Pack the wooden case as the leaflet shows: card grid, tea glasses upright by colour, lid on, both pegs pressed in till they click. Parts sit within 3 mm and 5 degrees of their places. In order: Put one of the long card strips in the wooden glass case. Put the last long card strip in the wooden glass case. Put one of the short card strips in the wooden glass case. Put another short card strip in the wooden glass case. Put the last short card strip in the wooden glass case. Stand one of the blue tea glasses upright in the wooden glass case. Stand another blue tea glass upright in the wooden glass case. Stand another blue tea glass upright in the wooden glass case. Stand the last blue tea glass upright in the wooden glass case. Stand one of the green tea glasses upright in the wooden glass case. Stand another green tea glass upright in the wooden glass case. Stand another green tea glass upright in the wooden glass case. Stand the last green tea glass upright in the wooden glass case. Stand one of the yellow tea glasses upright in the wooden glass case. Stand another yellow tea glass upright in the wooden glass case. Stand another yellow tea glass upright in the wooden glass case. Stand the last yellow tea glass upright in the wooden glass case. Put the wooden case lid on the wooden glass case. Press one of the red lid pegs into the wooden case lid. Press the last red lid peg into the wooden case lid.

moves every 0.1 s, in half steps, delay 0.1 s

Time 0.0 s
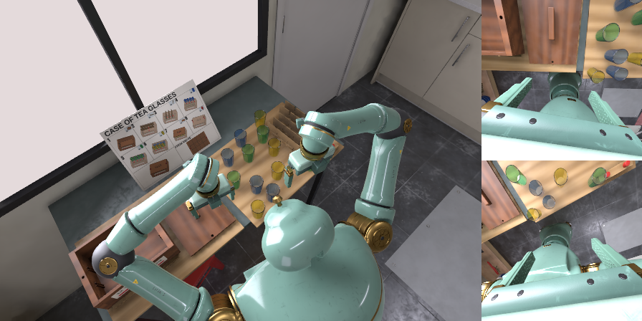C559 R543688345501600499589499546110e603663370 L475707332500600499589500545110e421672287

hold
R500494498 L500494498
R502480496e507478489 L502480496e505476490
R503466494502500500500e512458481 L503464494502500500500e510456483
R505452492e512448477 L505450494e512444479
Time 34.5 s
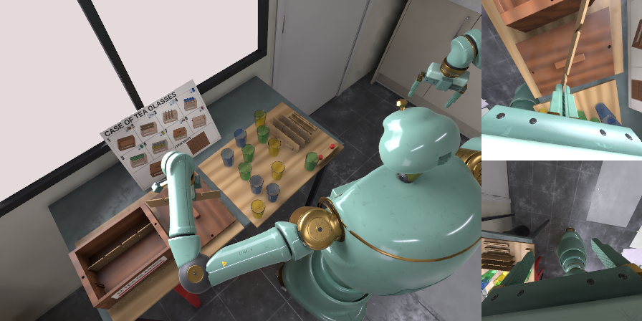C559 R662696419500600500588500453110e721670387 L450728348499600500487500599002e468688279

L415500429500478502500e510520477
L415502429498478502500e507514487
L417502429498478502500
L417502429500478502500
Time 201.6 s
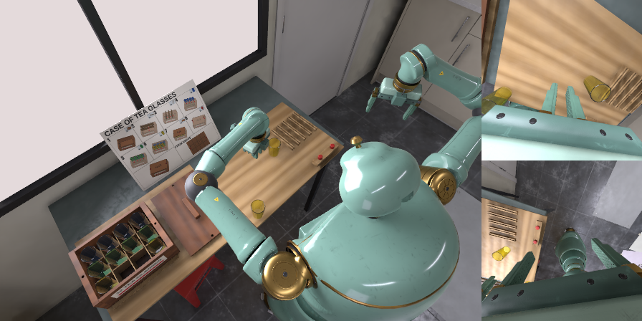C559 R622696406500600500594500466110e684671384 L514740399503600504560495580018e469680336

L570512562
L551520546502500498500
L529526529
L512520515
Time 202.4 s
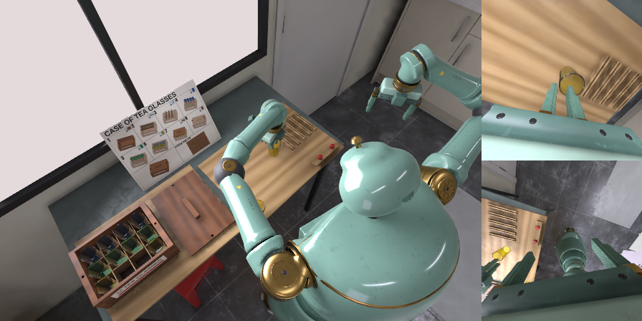C559 R622696406500600500594500466110e684671384 L528747412504600505560494580018e488685348

hold
hold
L494518499
L490534501502500502500
L492536501
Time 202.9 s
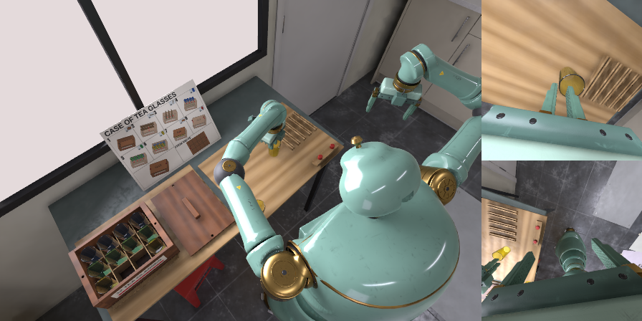C559 R622696406500600500594500466110e684671384 L528748412504600505560494580018e487686348

L498528500500500500500
L500516500
hold
hold
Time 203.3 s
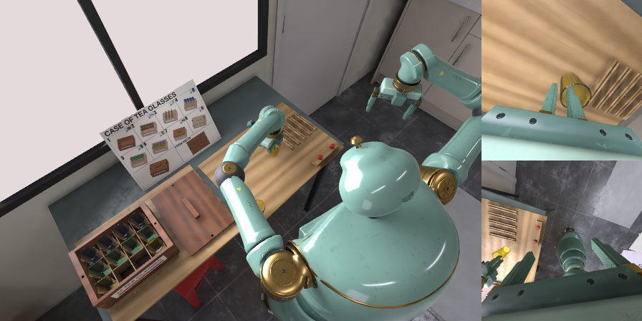C559 R622697406500600500594500466110e684671384 L527755412503600505560494580018e488690348

hold
L500498498500500500482
hold
hold
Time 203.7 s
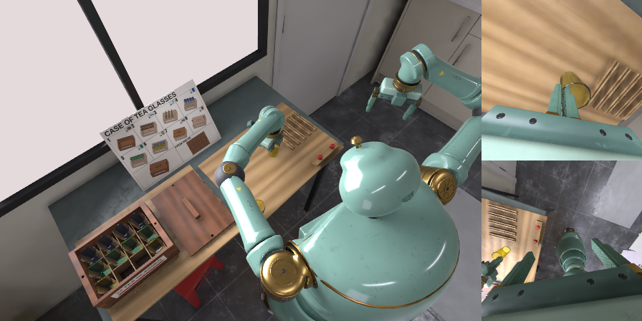C559 R622696406500600500594500466110e684671384 L527755413503600505560494580005e488690348

hold
L500490498
L500472498
L502446500
L502424500
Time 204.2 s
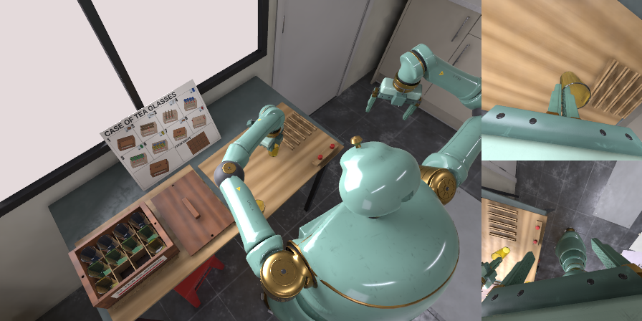C559 R621697406500600500594500466110e684671384 L527752412503600505560494580004e487689348

L497410494
L487402487
L471410471
L449432452
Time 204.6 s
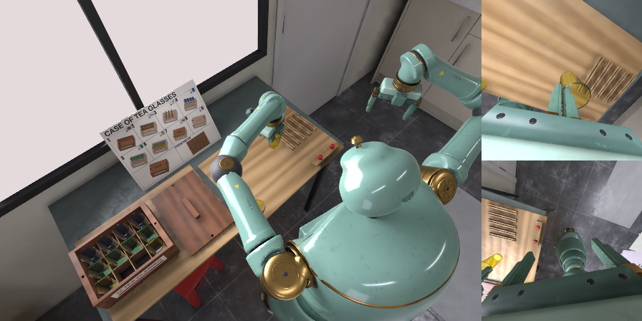C559 R622697406500600500594500466110e684671384 L526733411503600505560494580004e485678346

L430456438500502500500
L423478431498504500500
L421490429498504500500
L421498427498504500500
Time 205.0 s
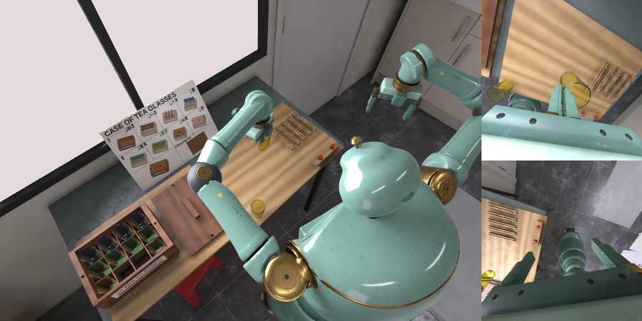C559 R622697406500600500594500466110e684671384 L514723401503600506561493579004e470671335

L419500427498506500500
L419500427498506500500
L419500427498506500500
L419500427498506500500
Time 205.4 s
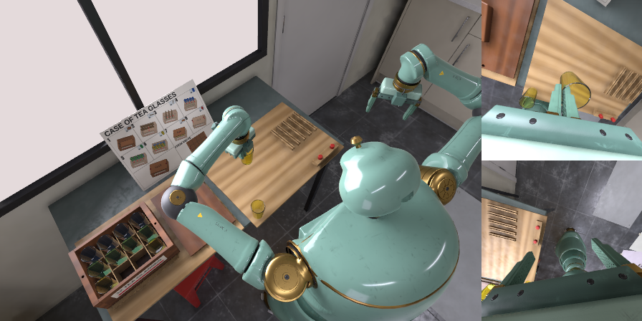C559 R622697406500600500594500466110e684671384 L497723386504600505564493577004e455671318

L419500427498506500500
L421500427498506502500
L419500427498506502500
L421500429498506500500
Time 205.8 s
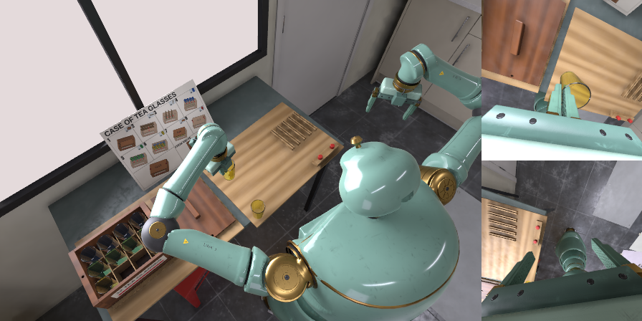C559 R621696406500600500594500466110e684671384 L480723370504600505567494574004e446674299

L421500427500506500500
L419502427
L419502427498504500500
L419500427498506500500
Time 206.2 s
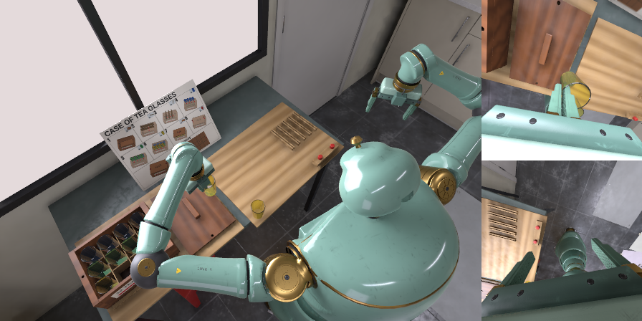C559 R621696406500600500594500466110e684671384 L460722353504600505570494571004e442677279

L419500427498506500500
L419500427498506502500
L419502427500506502500
L419502427500506500500
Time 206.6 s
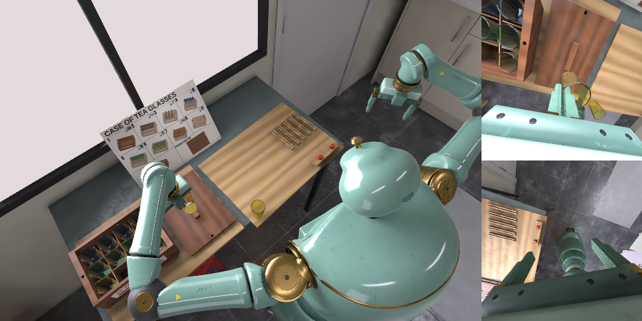C559 R621696406500600500594500466110e684671384 L445722339505600504573494568004e443681263

L421500427498506500500
L421500427498506502500
L421500429
L419500429500504502500
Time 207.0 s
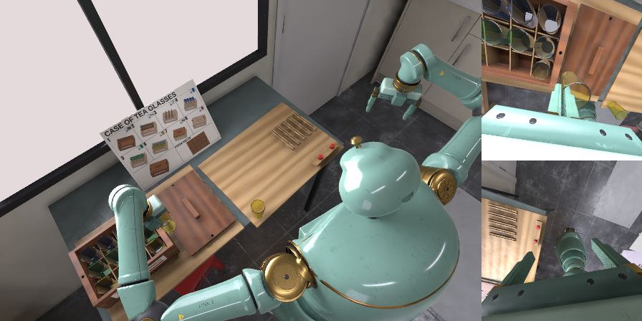C559 R621696406500600500594500466110e684671384 L425723321505600503577494564004e445683252

L419502429
L425504432500502500500
L436506441498502500500
L453510455
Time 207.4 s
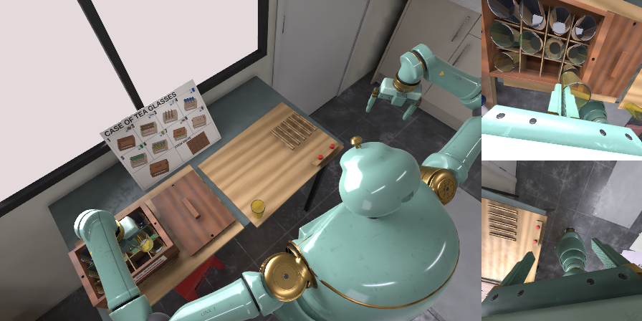C559 R621696406500600500594500466110e684671384 L410723308505600503578494562004e447684247

L471510473
L487510489500500502500
L496508498
L500504500
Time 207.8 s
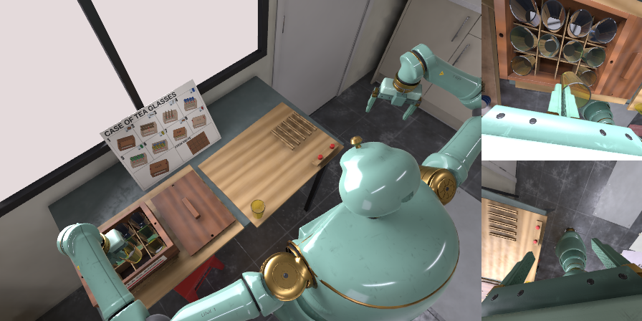C559 R621696406500600500594500466110e684671384 L401725300505600503579494562004e447685246

L502502500
hold
hold
hold
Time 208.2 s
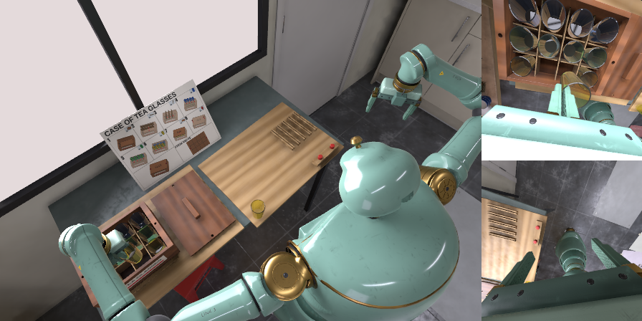C559 R621696406500600500594500466110e684671384 L401726300505600503579495562004e447685246

L502522500502500500500
L504550500
L502570498502500500500
L500580500
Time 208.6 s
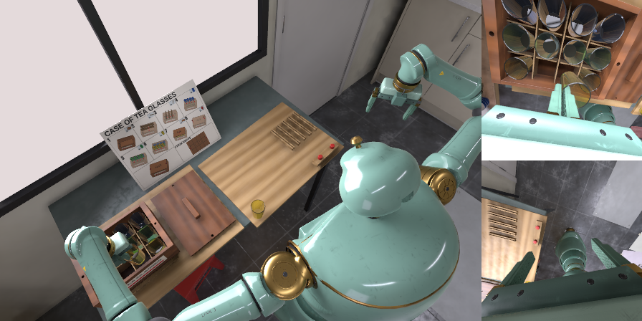C559 R622696406500600500594500466110e684671384 L402732300505600503579494562004e448685245

L500578500
L500564500
L502542500
L502524498
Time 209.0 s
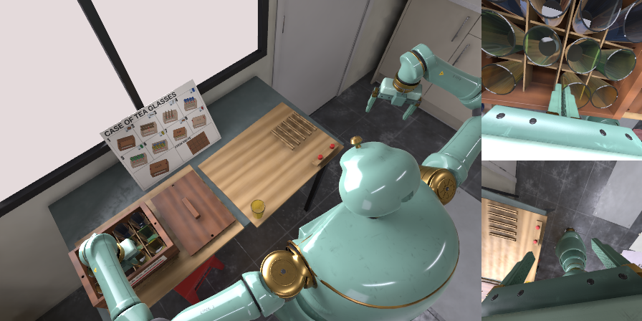C559 R621696406500600500594500466110e684671384 L402750300505600504579494561004e448687245

L500510498
hold
hold
hold
L502500500500500500514
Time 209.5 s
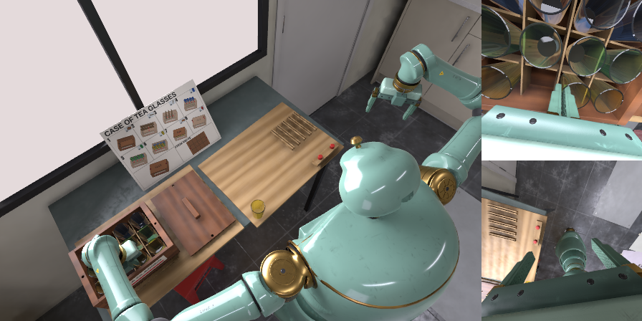C559 R621696406500600500594500466110e684671384 L402752300505600504579494562004e448687245

hold
hold
hold
L500486498
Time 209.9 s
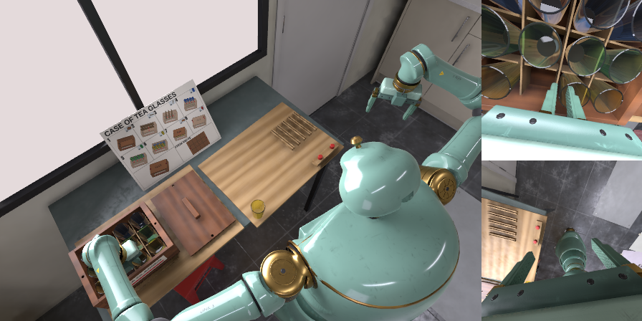C559 R621696406500600500594500466110e684671384 L402752300505600504579494562018e448687245

L500462498
L519446512
L549446533
L569460550500502500500
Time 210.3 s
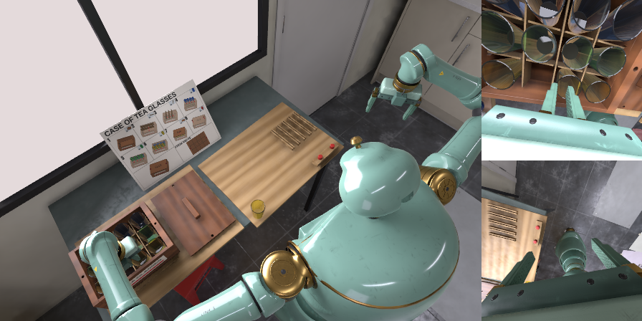C559 R621696406500600500594500466110e684671384 L405744302505600504579494562018e448686244

L582476559500504500500
L588490564498506502500
L588498564498506502500
L590500564498508500500
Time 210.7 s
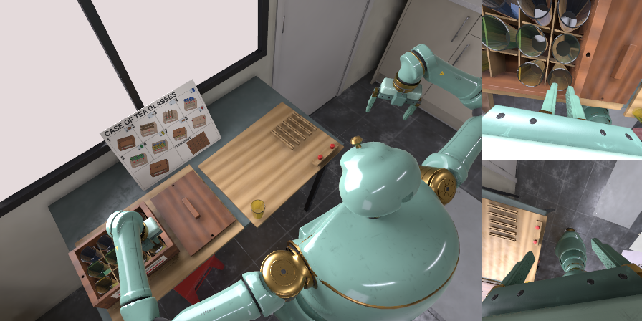C559 R622696406500600500594500466110e684671384 L422739315503600503581496559018e448686245

L590500564498508500500
Re500500498 L590500564498508502500e483494550
L590500564498508502500e482488558
L588498562500508502500
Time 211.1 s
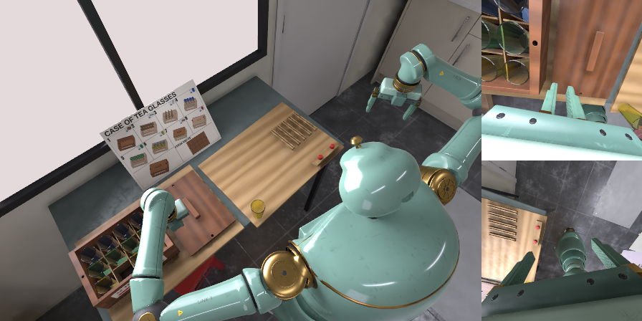C559 R621696406500600500594500466110e684671384 L441739329501600501584499554018e445686254

L588500560498506502500
L590500558498506502500
L593500554498508502500
L595500550500508502500
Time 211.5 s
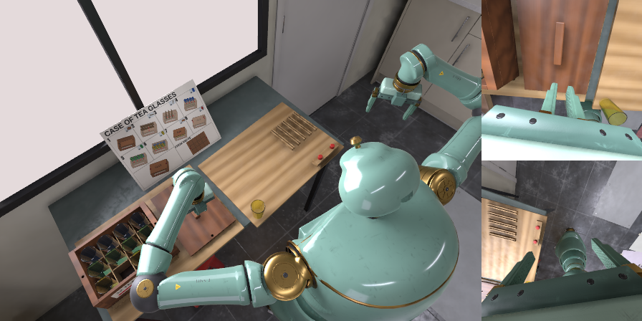C559 R621696406500600500594500466110e684671384 L461739342499600499587502550018e442683270

L595500548500508502500
L598498543500508502500
L601498535498508502500
L604500521498508502500
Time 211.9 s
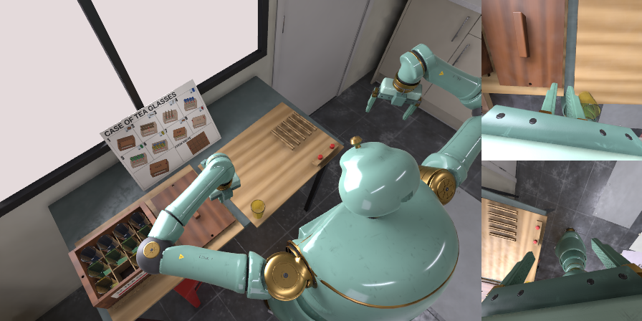C559 R621696406500600500594500466110e684671384 L479739351496600499589504545018e443681290

L606500503500508502500
L602502487500506502500
L597510474
L579518474500502500500
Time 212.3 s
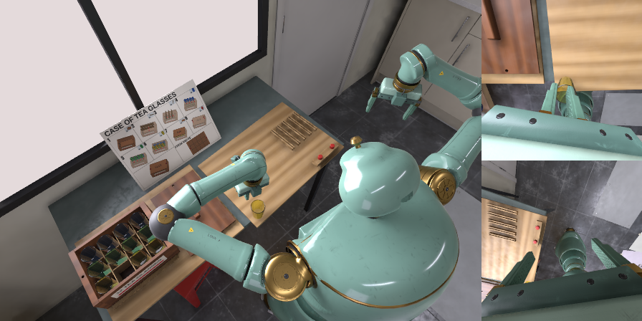C559 R622696406500600500594500466110e684671384 L505740352493600498591507540018e449676309

L552526481
L527526491
L509518495
L500510498
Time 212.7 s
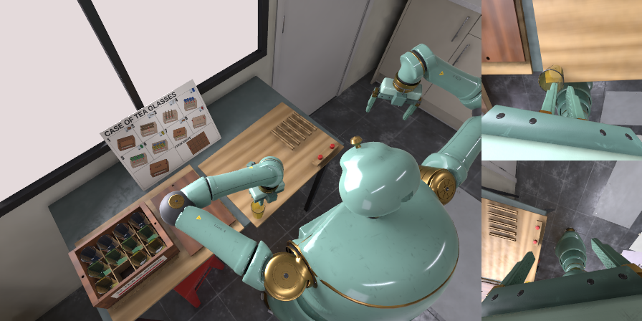C559 R622697406500600500594500466110e684671384 L515745349493600498591507540018e454677319

L500506500
hold
hold
hold
L500518500498500500500
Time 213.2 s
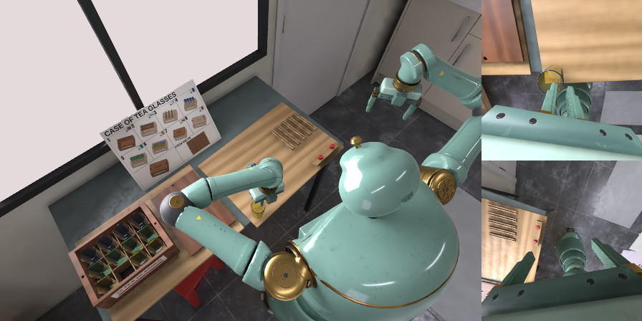C559 R622696406500600500594500466110e684671384 L515746349494600498592507540018e454678319

L498536502
L498538502
L498530498e496530498
L498516498
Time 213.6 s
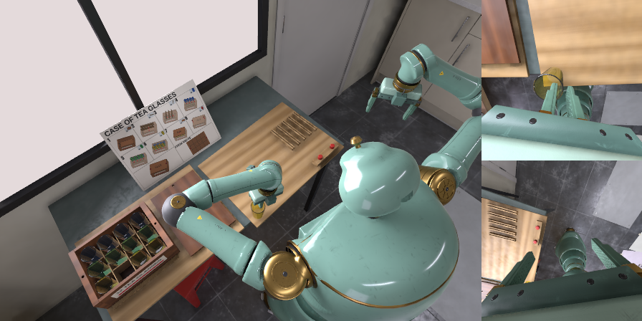C559 R622697406500600500594500466110e684671384 L515752349494600497592507540018e454683319

hold
hold
hold
L500498498500502500482
hold
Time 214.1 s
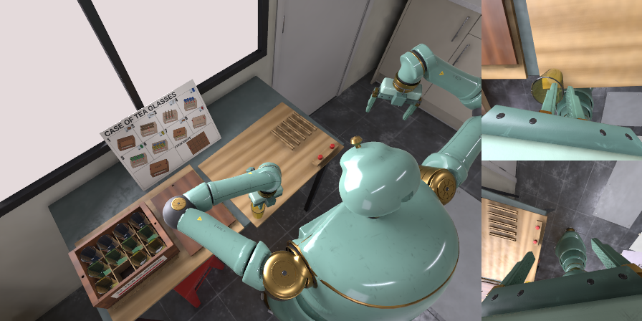C559 R622697406500600500594500466110e684671384 L514754349494600497592507540018e454685319

hold
hold
L502490500
L502472500
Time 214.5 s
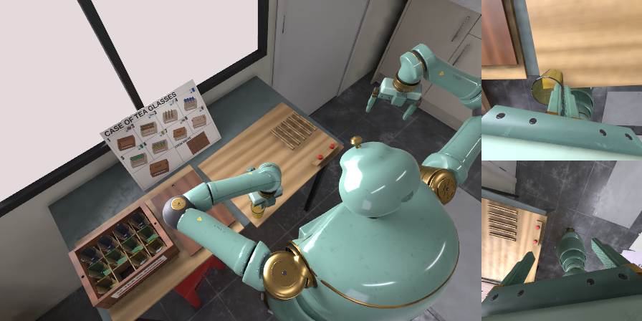C559 R622696406500600500594500466110e684671384 L514754349494600497592507539005e454685319

L500446498
L500422498
L496406502
L485398504
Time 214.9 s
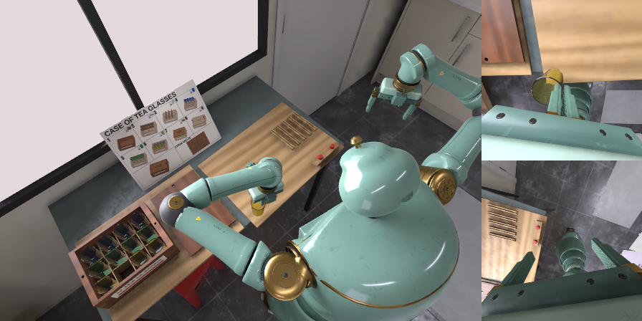C559 R621696406500600500594500466110e684671384 L514743349494600497592507539005e454677318

L463410512500498500500e490452463
L433434523500494500500
L411460525498488500500
L400482517498480500500
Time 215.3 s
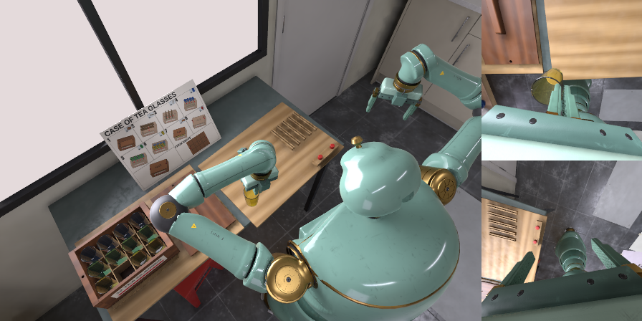C559 R622697406500600500594500466110e684671384 L509726351494600497591507540005e452666310

L395494503500476502500
L393498485502474502500
L395498469502472502500
L398500459500470502500
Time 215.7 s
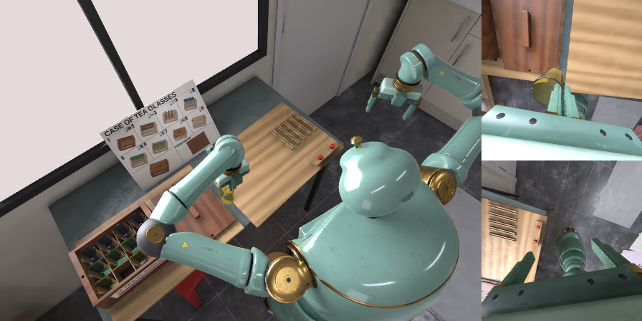C559 R622697406500600500594500466110e684671384 L484723353495600496583506555005e446668295

L400500453498470502500
L403500449498472502500
L405500448500472502500
L405500444500470502500
